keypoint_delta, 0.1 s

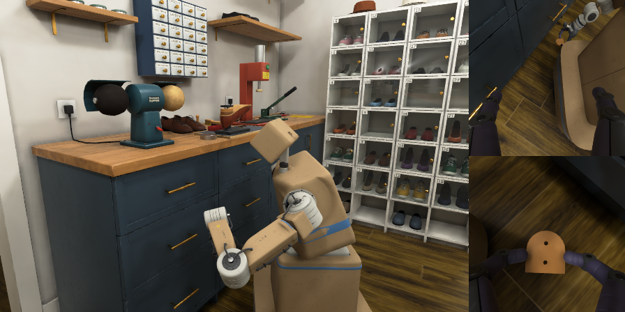R 156 1079 1547, -44 90 -6, -12 0 99, 46, tips 0 -33 132, 0 29 131. L -18 684 1135, 15 80 58, 99 -16 -3, 126, tips 0 75 146, 0 -74 147. Base. Camera 1135, 0 22 98, 100 0 0

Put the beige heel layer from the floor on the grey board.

R499494500498500516502500486t500511496i500483493 L499492500t500500500i500499500 B500500500
